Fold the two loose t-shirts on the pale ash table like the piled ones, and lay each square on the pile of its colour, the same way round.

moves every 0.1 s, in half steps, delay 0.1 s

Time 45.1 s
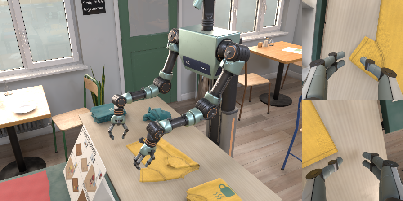C525 R439737626491598482403487481048t500467645i512532647m488532647e512673679 L481734550468595504580524555036t500527645i512474647m488474646e569671586

R509500500500504500500t500503500i500497500m500496500 L503502501501498497500
R516506496501508497500t500505500i500495500m500495500 L502508499500496496500t500497499i500503499m500503499
R522510495501512497500m500495500 L503510496501494493500t500501500i500501500m500500501
R525510496501512497500t500505500i500495500m500496500 L504512498500492491500t500497500i500503500m500502500
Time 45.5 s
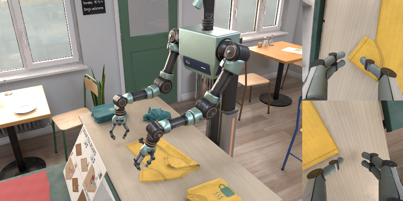C525 R442738626491598483402488486040t500471645i512528647m488528647e514673678 L481736550471596504579522558034t500526645i512475646m488475646e568670586

R529510496503514496500t500506499i500496499m500495499 L504512498500492491500t500494499i500504499m500504499
R532512497503516496500t500502500i500498500m500498500 L504516500502492490500t500500501i500500501m500500499
R534514496503518496500t500506499i500495499m500495499 L504516498501492488500i500499500m500499500
R534514496503518496500t500499500i500500501m500501500 L504518498501490488500
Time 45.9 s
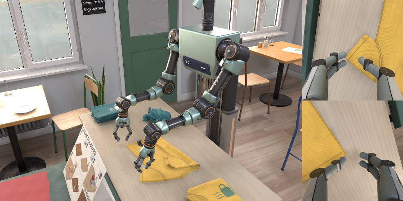C525 R448741625492599485400491497032t500475645i512524646m488524646e519674677 L482739550478598503577515562031t500525645i512476647m488476646e564668584

R533512494503518496500 L502518499501490488500i500499500
R534514496503516496500 L504518498501490488500
R532514497503516496500i500501500 L502516499501490488500
R532514497503516496500 L504516500502492490500
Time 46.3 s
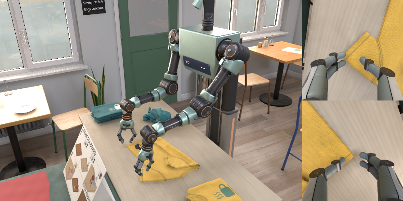C525 R454744624493599488401494509034t500474645i512525647m488525646e524675675 L482744549487599502573509568033t500526646i512475647m488475646e560664581

R529512496501516497500 L504514500500492491500
R527510495501514497500 L504514498500492491500
R525508496501512497500 L503512501500494491500
R520508499501510497500 L504508498501496493500
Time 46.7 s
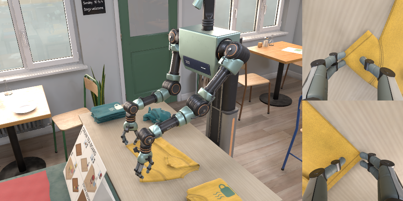C525 R460747623494599490402496519034t500474645i512525647m488525646e528676674 L483747549493600502570504571033t500526646i512475647m488475646e555660578

R511512499 L504510500501496497500
R504514500 L503514501
R502512499 L504514503
R501508502 L503508501
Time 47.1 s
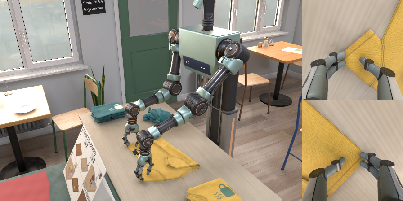C525 R461750622494599490402496521034t500474645i512525647m488525646e528676673 L483750549495600502569502573033t500526646i512475647m488475646e553658576

R501506502 L503504501
R503504501 L503504501
L503504501t500500499
Rt500500501m500500501
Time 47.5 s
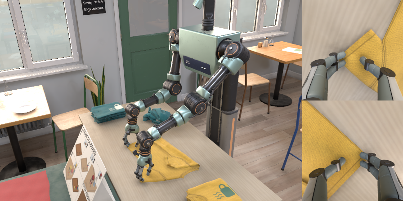C525 R461750622494599490402496521034t500474645i512525647m488525646e528675673 L483750549495600502569502573033t500526646i512475647m488475646e552657576

hold
R501502502
Lt500498500i500501500m500501500
R503504501t500505499i500496499m500497499 L504502503t500496499i500504499m500504499
R504504500t500510497i500492498m500493498 Lt500489497i500509497m500509498
R507504501t500515495i500488497m500489497 L506502503t500481493i500515495m500515495
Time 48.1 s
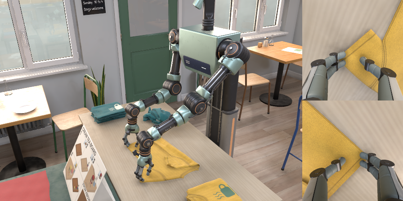C525 R461750622494599490402496521030t500476645i512523646m488524646e528675673 L483751549494600502569502573030t500524644i512477646m488477646e552657576

R507502501t500518493i500485495m500485496 L506500503t500479492i500517495m500516495
R507500501t500515494i500487496m500487496 L506498506t500484494i500514496m500513496
R507498501t500508497i500492498m500492498 L506496506t500493499i500508499m500508499
R507498501t500501501i500497500m500497500 Lt500500502i500503501m500503501
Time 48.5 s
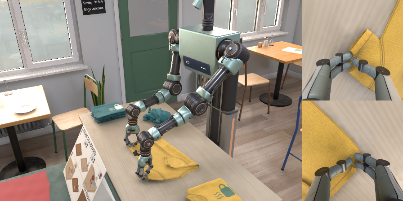C525 R462751622494599490402496521000t500495638i512508642m488509642e529676673 L483751550495600502569502573000t500505638i512493642m488492642e553659577

R506498499t500497503i500501502m500501502 L506498503t500502503i500501501m500501501
R506498499t500496504i500502502 L505498504t500503503i500500501m500500501
Ri500502502m500502502 L505498504t500504503i500499501m500499501
R504498500t500498502 L505498504t500504503i500497502m500497502
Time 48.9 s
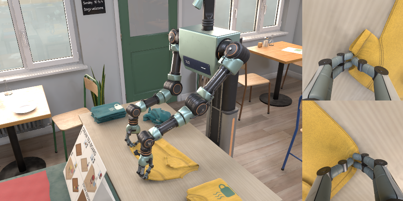C525 R463751622494599490402496521000t500492641i512509644m488509643e530676673 L484751550495600502569502573000t500507641i512493643m488492643e554660578

R506500499t500500501i500499501m500500501 L505498504t500507504i500494503m500494503
R507500501t500502500i500498500m500498500 L506498506t500503502i500498502m500497502
R507500501t500504499i500496499m500496500 Lt500498500i500502500m500501500
Rt500507497i500494498m500494499 L507500505t500493497i500506498m500506498
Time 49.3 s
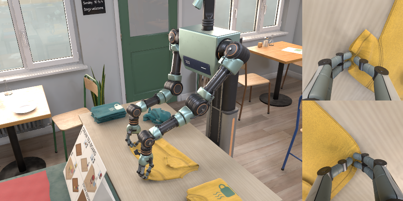C525 R464751622494599490402496521000t500493643i512508645m488509644e531676673 L484751551494600502569503573005t500511644i512489646m488489646e555661579

R504500500t500508496i500493497m500493498 L507502505t500491496i500508497m500508497
R506500499t500508497i500493498m500493498 L505500504t500489495i500509496m500510496
R506498499t500509496i500492497m500493497 L505498504t500490495i500509496m500509497
R506498499t500512494i500489496m500490496 Lt500486493i500512495m500512495
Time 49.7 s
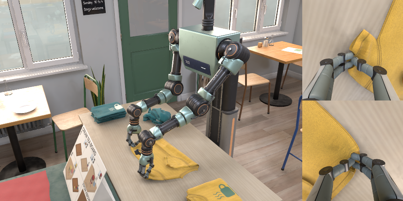C525 R465751622494599490402496521000t500497641i512504643m488504643e531676673 L485751551494600502569503573000t500504641i512495644m488494644e556662580

Rt500513492i500488494m500489495 L506498503t500487493i500513494m500512495
R506500499t500513493m500489495 L507498505t500488494m500511495
R509500500i500489495m500489495 L508500507i500510496
R511500499i500489495 L506500508m500511495
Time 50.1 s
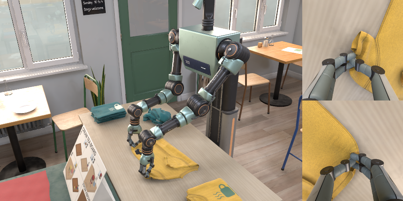C525 R465751621494599490402496521000t500499641i512502643m488503643e532676673 L486751552494600502569502573000t500500640i512499643m488498643e557663581

R511502499 L506500506t500488494
Rt500513493m500488495 L505500504t500488493i500511494m500511495
Ri500488494 Lm500511495
Li500512494m500512494
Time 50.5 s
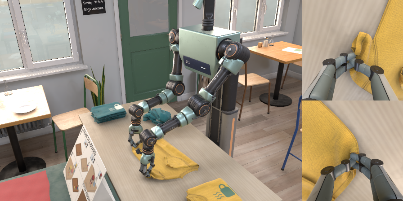C525 R467751621494599490402496521000t500500641i512502644m488503644e533676673 L487751553494600502569503573000t500499640i512500643m488499643e558663582

hold
Rt500514492m500488494
hold
Lt500487492
Ri500487494
R503500501
R503496501499500498500m500487494 L505496502
R501492502496500497500i500487493 L505490502
R500486504496500497500 L505486502
R500482504496500497500t500514491 L503480501
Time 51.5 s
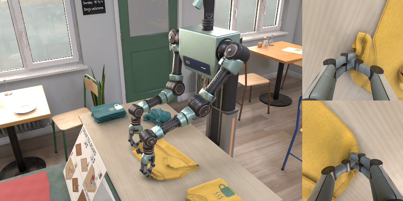C525 R467750621495599489402498521000t500500641i512502644m488502644e533676673 L487750553495600502569502573000t500499640i512500643m488499643e559664583

R500484504496500497500 L504482503t500488493
R500486504495500498500 L503484501
hold
R501496502
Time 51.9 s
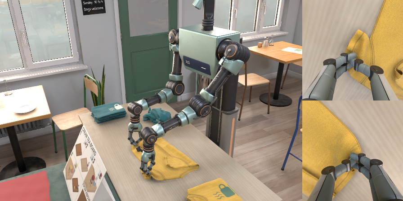C525 R467748622497599486402500521000t500500641i512502644m488502644e533676675 L487748553494600502569502573000t500498640i512500643m488499643e560665584

hold
Lm500512494
Rt500514492 Lm500511495
R500496500t500504497i500497497m500498498 L500496500t500498498i500501498m500502498
Rt500484503i500514501m500515502 L500494500t500518503i500485502m500485502
R498494501t500476504i500526502m500526503 L500494500t500528505i500470504m500477503
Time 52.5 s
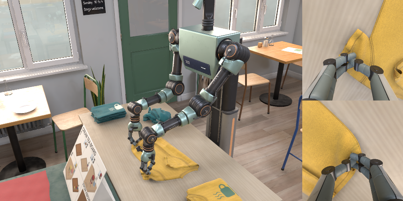C525 R466747622497599486402500521000t500499641i512503644m488503644e533676675 L487747553494600502569502573000t500499641i512499643m488498644e560665584

R498494501t500471504i500522502m500523502 L500494500t500528505m500472503
R498492501t500479502i500519501m500518501 L499492498t500523503i500478502m500479502
R500492500 L499490498i500490500
R498492501503500501500t500495500 L499490498
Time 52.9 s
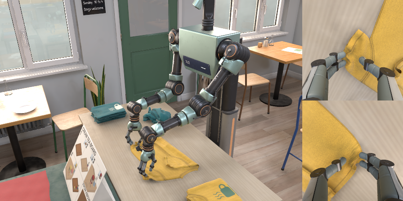C525 R466746622497599486402500521039t500471645i512527646m488527646e532676675 L487746553494600502569503573040t500529645i512471647m488472647e560665583

R498492501 L499492498t500502500i500499500
R498492501m500501500 L499492498
R498490501 L499492498
R498490501 L499492498
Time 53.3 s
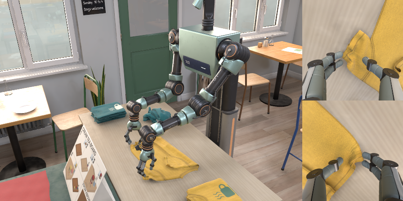C525 R465745622497599487402499521045t500468645i512531646m488530646e532676674 L486745552494600502569502573046t500532645i512469647m488469647e559664583

R498492501 L499492498
R498494501 L499492498
R498494501 L499492498
R498494501501500502500 L499494498
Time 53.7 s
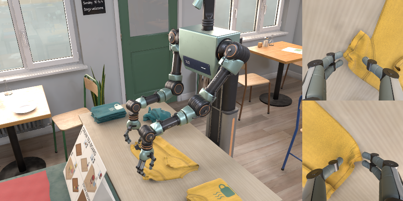C525 R464744622497599487402500521045t500468645i512531646m488530646e532676674 L485743552494600502569503573046t500532645i512469647m488469647e559664583

R500494500 L500494500
hold
hold
R501498502 L503498501
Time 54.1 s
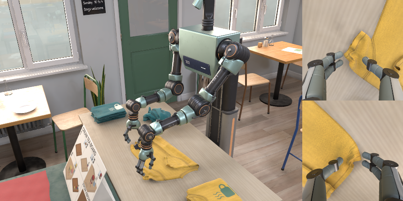C525 R464743622496599488402499521045t500468645i512531646m488530646e532676674 L485743552494600502569502573046t500532645i512469647m488469647e558664583

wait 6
L503496501 B499504500
B497514501
B495524502
B494527503
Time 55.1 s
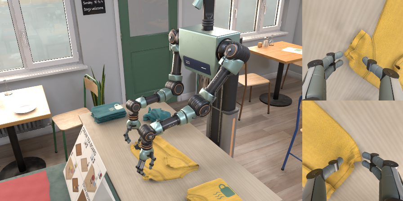C525 R466743620496599487402499521045t500468645i512531646m488530646e535676671 L487743550495600501568503573046t500532645i512469647m488469647e562664579

B496517502
L504498498
hold
hold
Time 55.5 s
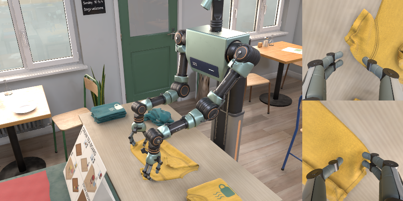C525 R473742613496599488402498521045t500468645i512531646m488530646e538676667 L494743543494600502568502573046t500532645i512469647m488469647e566664575

hold
hold
hold
hold
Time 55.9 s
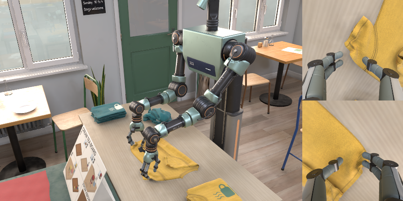C525 R470743615496599487402499521045t500468645i512531646m488530646e538676667 L492743545495600502568502573046t500532645i512469647m488469647e566664576

hold
hold
hold
R501500502502508499500t500497500i500503500m500504500 L502500504500508500500t500502500i500498500m500498500
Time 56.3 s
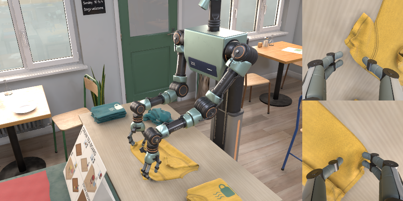C525 R471743615496599488402499521045t500468645i512531646m488530646e538676667 L492743544494600502568502573046t500532645i512469647m488469647e566664576

R500500500502516499500 L502500504500516500500
R499502498502522499500m500503500 L503502505500522500500
R496502502504524498500 L501502506500524500500
R496504502504528495500 L500504509500528500500
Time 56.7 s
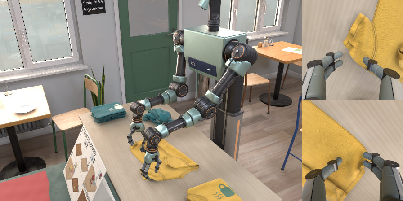C525 R470744615496599489405499532051t500466645i512533646m488534646e537676666 L492743545495600502576502565049t500534645i512467647m488467647e565664576

R495504503504532495500 L499502507500530500500
R495504503504534498500 L500504509500532500500
R494504501504534498500 L500504509500534500500
R496504500505534497500 L500504509500534500500
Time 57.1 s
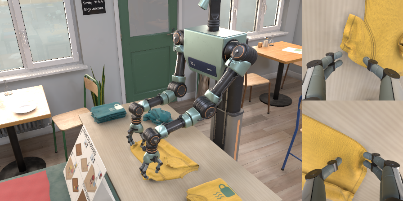C525 R469745615496600493415500553051t500465645i512533646m488534646e535675665 L492745547496600504589502546050t500534645i512467647m488467647e564663576

R496504500505534497500 L500504509500534500500
R496504500504534495500 L501504511500532500500
R496504502503532496500 L500504509500530500500
R495504503504528498500 L502504508500528500500
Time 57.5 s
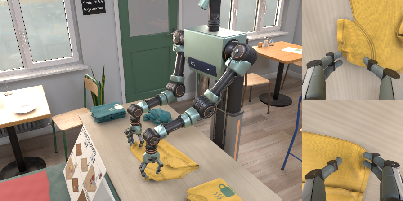C525 R467746615498600497431501572051t500465645i512533646m488534646e532674663 L492746548497600504597502524050t500534645i512467647m488467647e563662576

R496502502504526498500 L501502506500528500500
R496502502504524498500 L501500506500524500500
R498502501504520498500 L500500504500518500500
L502500504500510500500
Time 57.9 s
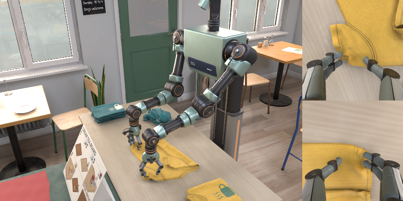C525 R466747615499600500445499584051t500465645i512533646m488534646e530673662 L491747550498600505600502505050t500534645i512467647m488467647e562661575

hold
hold
hold
hold
R500500500500508500500 L504502503
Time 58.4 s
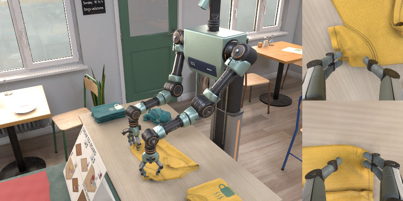C525 R466747615500600501447499585051t500465645i512533646m488534646e529673661 L491747550498600505600502502050t500534645i512467647m488467647e562661575

R497504499500518500500 L504504503498500501500
R495506498501524502500 L502506504
R496506497501526502500 L502506504498500501500
R495506496501526502500 L502504504
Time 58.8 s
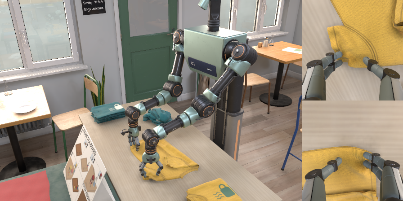C525 R465748615499600501458498591051t500465645i512533646m488534646e528673661 L491748550498600504600502502050t500534645i512467647m488467647e562661576

R496506497500522500500 L502504504498500501500
R499506498500512500500 L502506504
R503508501 L503508501
R503506501 L503506501
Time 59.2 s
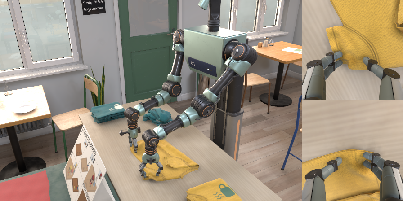C525 R465750614500600502470498595051t500465645i512533646m488534646e527672660 L491750551497600503600502502050t500534645i512467647m488467647e562661576

R503504501 L503504501
hold
hold
Rt500499501
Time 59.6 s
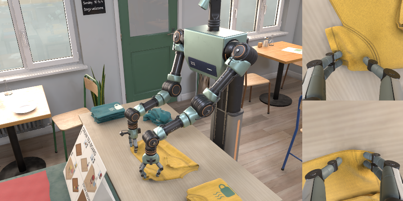C525 R465751614499600501470499595051t500466645i512534646m488534646e526672660 L491751551497600503600502502050t500534645i512467647m488467647e561660575

Li500501500
Rt500504500i500497500m500497500 L504502500t500496499i500504499m500503499
R503504501t500508498i500494499m500493499 Lt500492499i500506499m500506499
Rt500511498i500492499m500492499 Lt500490498i500508498m500508498
Rt500508499 Lt500493499i500506499m500507499
Rt500504500i500497500 Lt500497500m500504500
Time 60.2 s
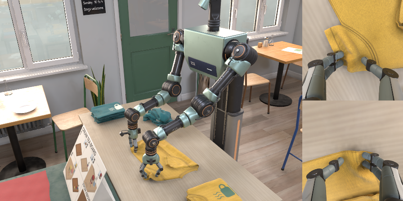C525 R465751614499600501470499595038t500473644i512528645m488529645e526672660 L491751550497600503600503502036t500526644i512473646m488473645e561661575

Rt500500501
R503502501t500497501i500502501m500501501 Lt500503501i500498501m500498501
Rt500494501i500504501m500503501 Lt500505501i500496501m500496501
Ri500504501m500504501 Lt500506501i500495501m500496501
Rt500493501i500504501 Lt500505501m500495501
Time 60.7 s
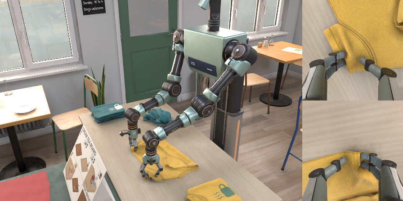C525 R465751614499600501470498595036t500474644i512527646m488527646e526672660 L492751551497600503600503502035t500526644i512474646m488474646e561661575

Rt500494501m500504501 L503500501t500505501
Rt500496502i500501501m500501501 Lt500499500i500502500m500500501
Rt500501500i500499500m500499500 Lt500494500i500505500m500504500
Rt500506499i500495499m500496499 Lt500490498i500508499m500508499
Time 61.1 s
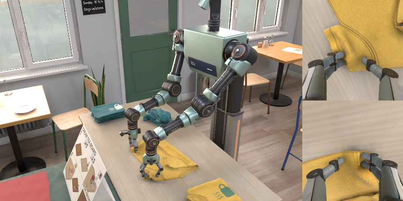C525 R465751614499600501470498595043t500470645i512530647m488529646e526672660 L492751551497600503600503502039t500529645i512473646m488472646e561661575

Rt500510498i500492499m500493499 Lt500490498i500507499
Rt500514497i500489498m500490498 L504500500t500492498i500507499m500507499
R503502501t500512497i500490498m500490498 Lt500497500i500504500
Rt500509498i500492499m500491499 Lt500500501i500502500m500502500
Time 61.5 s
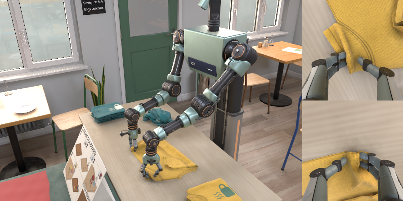C525 R465751614499600502470498595021t500482642i512520645m488521644e526672660 L492751550497600503600503502021t500519643i512480645m488480645e562661576

Rt500503500i500496500m500495500 L504498503t500504502i500498501m500498501
R502500499t500499502i500499501m500498501 Lt500506502i500496501m500496502
Ri500501501m500501501 Lt500505502i500497501
R504500498t500495502i500503501m500503501 L503500501i500497501
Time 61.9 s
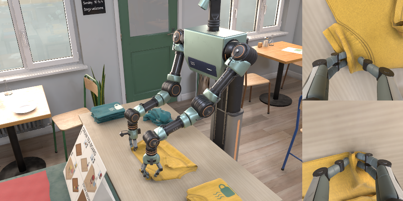C525 R465751614499600502470498595015t500484643i512517645m488517645e526672659 L492751551497600503600503502027t500523645i512478646m488479646e562661576

Rt500492502i500506502m500506502 Lt500503501i500499500
Rt500492502i500506502m500506502 Lm500497501
Rt500492502i500506502m500506502
Ri500506501m500506501
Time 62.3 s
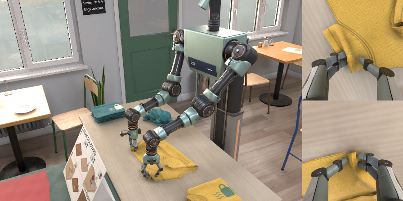C525 R465751613499600502470498595026t500478645i512520646m488520646e526672659 L492751551497600503600503502029t500524645i512477646m488478646e562661576

Rt500497501i500504501m500504501 Lt500498500i500501500m500501500
Rt500498501m500503501 L504502500t500494498i500504499m500504499
Rt500501500i500498500m500499500 Lt500490497i500507498m500507498
Rt500506498i500495499m500496499
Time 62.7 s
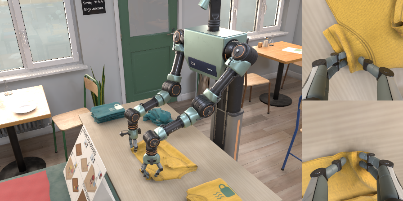C525 R465751613499600502470498595029t500476645i512522646m488522646e526672659 L493751550497600503600503502021t500519644i512480646m488481645e562661576

Rt500510497i500492498m500493498 Lt500496499i500504499
Lt500500501i500501501m500501501
R503502501t500510497i500492498m500491498
Rt500506498m500494499
